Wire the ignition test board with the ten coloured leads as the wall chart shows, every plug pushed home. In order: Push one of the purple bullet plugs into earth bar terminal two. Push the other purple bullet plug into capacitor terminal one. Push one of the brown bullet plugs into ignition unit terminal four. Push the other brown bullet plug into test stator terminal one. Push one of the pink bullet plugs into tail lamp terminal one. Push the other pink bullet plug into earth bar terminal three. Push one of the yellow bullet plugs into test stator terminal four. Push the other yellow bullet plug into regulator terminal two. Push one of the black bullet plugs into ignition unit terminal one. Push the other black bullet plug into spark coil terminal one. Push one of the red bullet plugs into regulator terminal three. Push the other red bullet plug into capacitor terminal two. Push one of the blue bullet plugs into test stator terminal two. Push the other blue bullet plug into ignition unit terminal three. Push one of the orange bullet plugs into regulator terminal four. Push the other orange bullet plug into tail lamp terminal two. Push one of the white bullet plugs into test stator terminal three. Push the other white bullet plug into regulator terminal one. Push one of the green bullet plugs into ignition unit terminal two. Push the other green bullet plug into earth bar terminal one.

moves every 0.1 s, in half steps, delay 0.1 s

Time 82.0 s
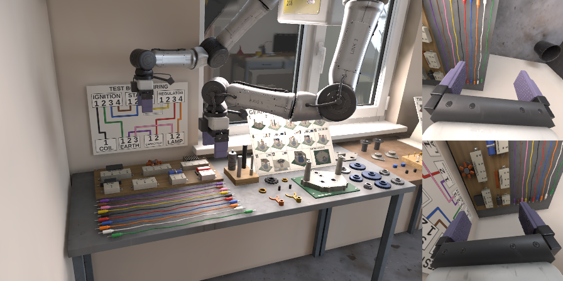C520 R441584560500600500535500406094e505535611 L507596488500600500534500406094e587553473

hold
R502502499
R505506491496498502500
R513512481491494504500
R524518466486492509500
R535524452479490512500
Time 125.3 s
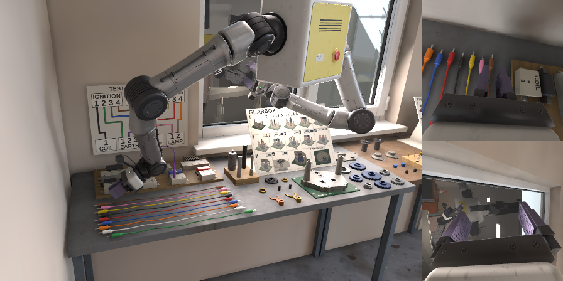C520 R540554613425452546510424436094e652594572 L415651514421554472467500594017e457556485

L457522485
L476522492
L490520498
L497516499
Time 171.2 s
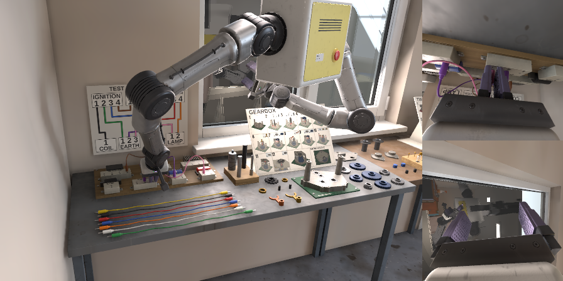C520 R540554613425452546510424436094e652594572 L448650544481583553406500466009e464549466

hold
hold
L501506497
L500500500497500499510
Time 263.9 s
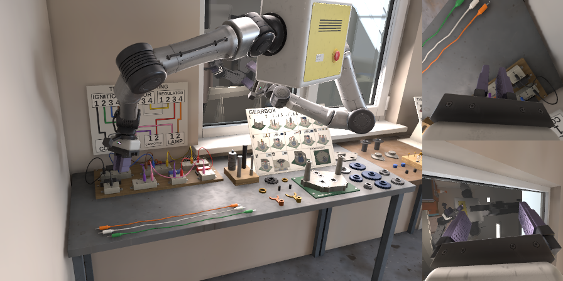C520 R540554613425452546510424436094e652594572 L428627509483595474415499553017e460531462

L514532436470538525500
L514536436471538527500
L514540440474538530500
L513542443477538531500e506528504
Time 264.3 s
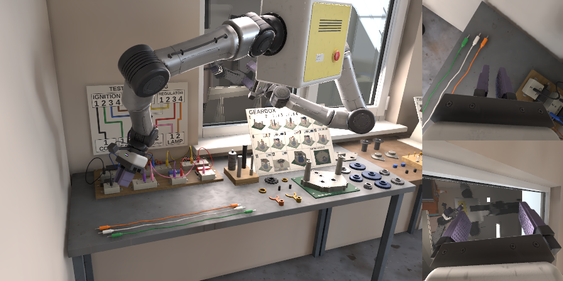C520 R540554613425452546510424436094e652594572 L431633495457582462433500574017e462533460

L510548451480538532500
L507552459484536532500
L510554469487530528500
L508550479491524522500
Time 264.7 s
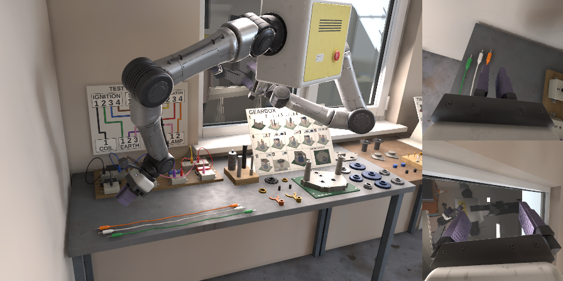C520 R540554613425452546510424436094e652594572 L433643484431564466456500590017e463541461

L502530490494514512500
hold
hold
L500500500
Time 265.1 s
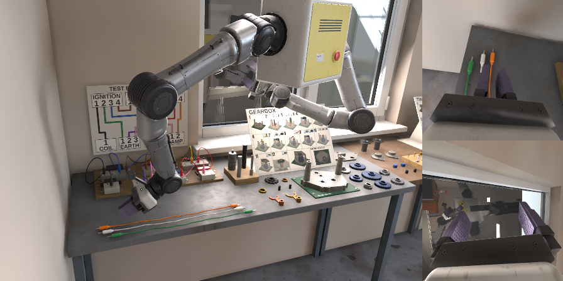C520 R540554613425452546510424436094e652594572 L434650481421555472467500594017e465549463

L497502499
L480506494
L460512486
L445516482
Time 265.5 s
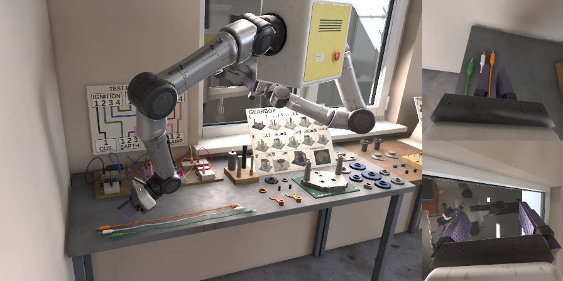C520 R540554613425452546510424436094e652594572 L432650481421555472466500594017e465549464

L441518479
L455520484501498502500
L473522491
L490520498500500500500
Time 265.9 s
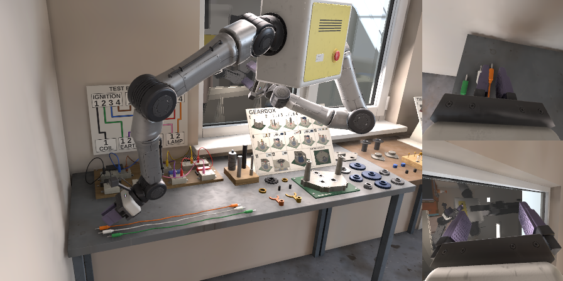C520 R540554613425452546510424436094e652594572 L421654477421554471466500594017e465551466

L497516499
L499512498
L500510500
L501506502
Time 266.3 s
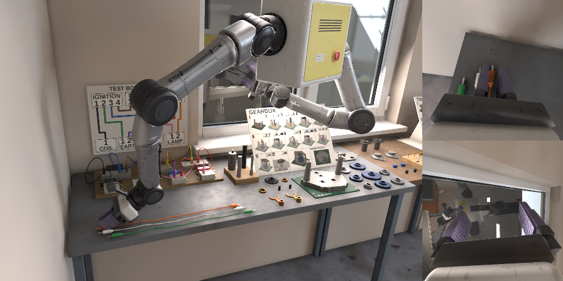C520 R540554613425452546510424436094e652594572 L419658476421554471466500594017e466554468

hold
hold
L500504500502500499483
hold
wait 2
